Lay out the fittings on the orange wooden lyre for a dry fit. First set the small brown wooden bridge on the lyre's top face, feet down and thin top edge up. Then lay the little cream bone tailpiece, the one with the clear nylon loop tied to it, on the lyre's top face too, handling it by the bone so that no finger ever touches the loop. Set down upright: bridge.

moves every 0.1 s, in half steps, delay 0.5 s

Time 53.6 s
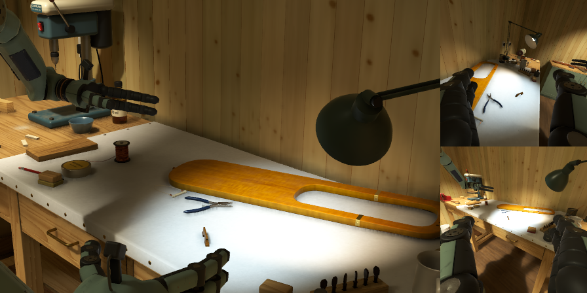C519 R477612443522508597597504478152t500408677i515590678m485590678e399543376 L449606624587507452455476414152t500592677i515409678m485409678e376546588

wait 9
L501500497502500499500
L508508491511500501500t500496500i500504500m500504500
L515516482520498504500t500493500i500508500m500508500
L523522474530498507500t500490500i500510500m500510500
L526524469536498507500t500490500i500510500m500510500
L527526468538498507500t500491500i500510500m500510500
L527528468539500508500t500493500i500510500m500510500
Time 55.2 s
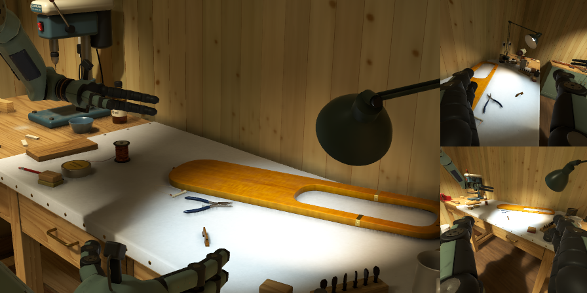C519 R477612443522508597597504478152t500408677i515590678m485590678e399543376 L449606624587507452455476414152t500592677i515409678m485409678e376546588

L527528468539502508500t500494500i500510500m500510500
L529528467539502508500t500494500i500511500m500511500
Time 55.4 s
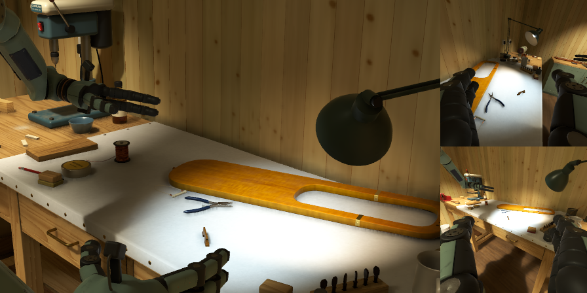C519 R477612443522508597597504478152t500408677i515590678m485590678e399543376 L450608622588511453455482412151t500588677i515414678m485414678e375545587

L529528467537502511500t500493500i500511500m500511500
L529528467537504511500t500493500i500511500m500511500
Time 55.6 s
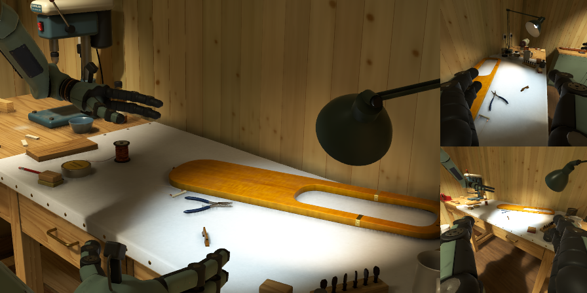C519 R477612443522508597597504478152t500408677i515590678m485590678e399543376 L453610619587519455456492411138t500581677i515421678m485421678e375542583

L527526468537506511500t500492500i500511500m500511500
L527528468537506511500t500492500i500511500m500511500
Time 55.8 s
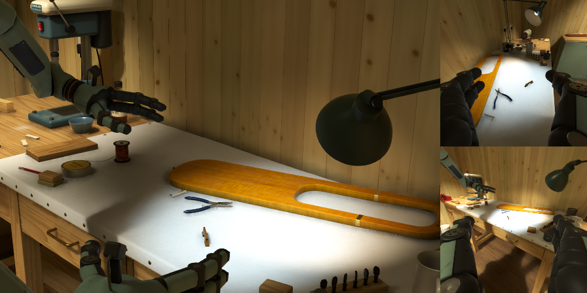C519 R477612443522508597597504478152t500408677i515590678m485590678e399543376 L456614616587527459456503410126t500576677i515427678m485427678e374540578

L529528467536506514500t500491500i500512498m500512498
L529528465536508514500t500491499i500512492m500512492
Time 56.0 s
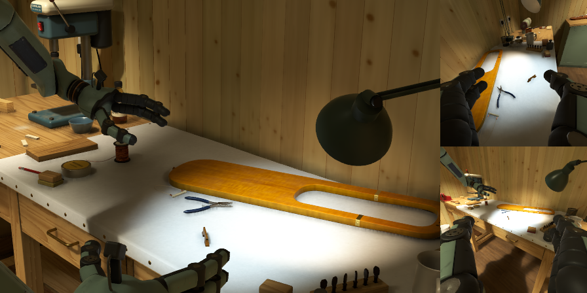C519 R477612443522508597597504478152t500408677i515590678m485590678e399543376 L459617613586535462455514412116t500572677i515433678m485433678e373538575

L529528467536510514500t500491500i500511488m500511488
L529530465534510514500t500491500i500510485m500510485
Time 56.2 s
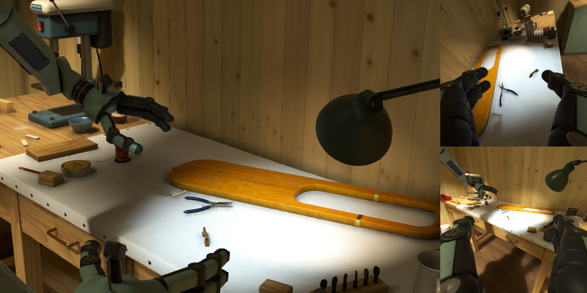C519 R477612443522508597597504478152t500408677i515590678m485590678e399543376 L462620609584543466453524415105t500568677i515440678m485440678e371536571

L531530467533510517500t500491496i500510489m500510489
L531530465533512517500t500490491i500510494m500510494
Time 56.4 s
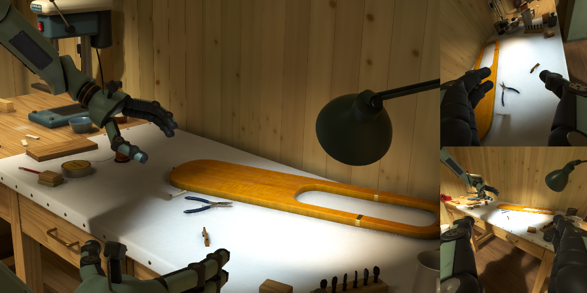C519 R477612443522508597597504478152t500408677i515590678m485590678e399543376 L465623606581550470450533420094t500563677i515447678m485447678e370535568

L531530467533514517500t500489487i500510498m500510498
L529530467531514517500t500490486i500506500m500506500
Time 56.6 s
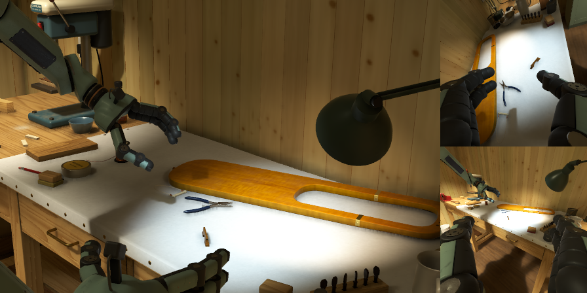C519 R477612443522508597597504478152t500408677i515590678m485590678e399543376 L468627603578558475446541426080t500558677i515455676m485455676e369534565

L526526470526512517500t500490490i500505500m500505500
L523522474522512516500t500491495i500505500m500505500
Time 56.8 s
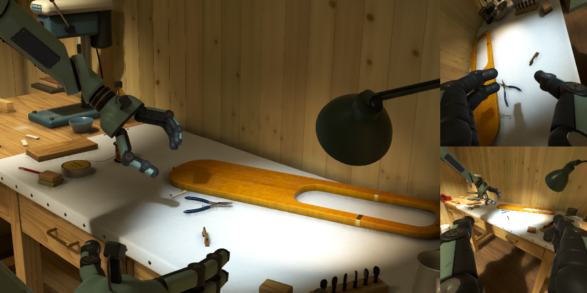C519 R477612443522508597597504478152t500408677i515590678m485590678e399543376 L472630599574564480441547434067t500552677i515463666m485463666e369533563

L522520478518512515500t500493499
L521520481515510514500t500494500
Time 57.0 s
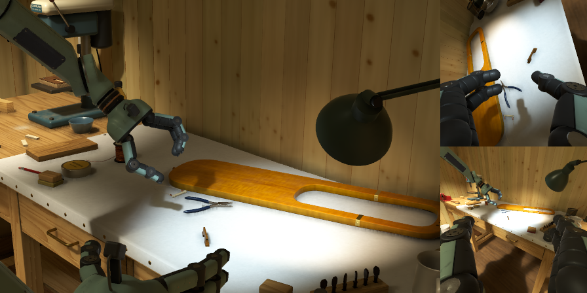C519 R477612443522508597597504478152t500408677i515590678m485590678e399543376 L475633596569571484436550442054t500546673i515468661m485468661e369533563

L517518482515508514500t500495500
L515518480515508514500t500495500
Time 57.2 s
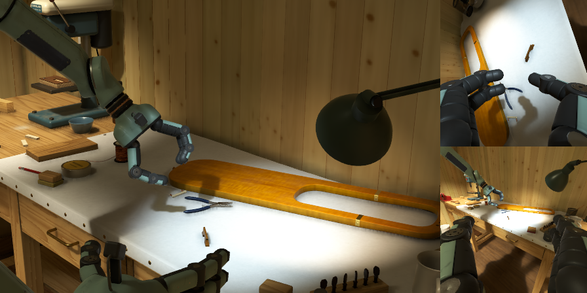C519 R477612443522508597597504478152t500408677i515590678m485590678e399543376 L478637592564576489430552452041t500538664i515474660m485474660e370533563

L517518482513508515500t500500499i500501500m500501500
L517522482513508515500t500498499i500503499m500503499
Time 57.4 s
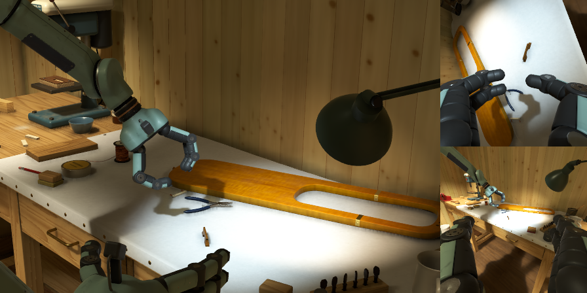C519 R477612443522508597597504478152t500408677i515590678m485590678e399543376 L480639590559580493425552459034t500532659i515476660m485476660e372533564

L519522481514506517500t500498500i500501500m500501500
L518522479514506517500t500497499i500501499m500501499
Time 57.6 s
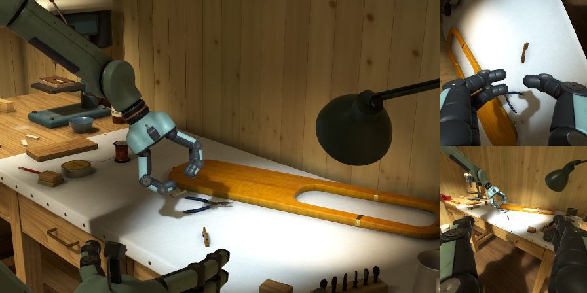C519 R477612443522508597597504478152t500408677i515590678m485590678e399543376 L482642588554584495420550465027t500528659i515478660m485478660e375534566

L522528478515508520500t500498500i500499500m500499500
L525536475517508526500
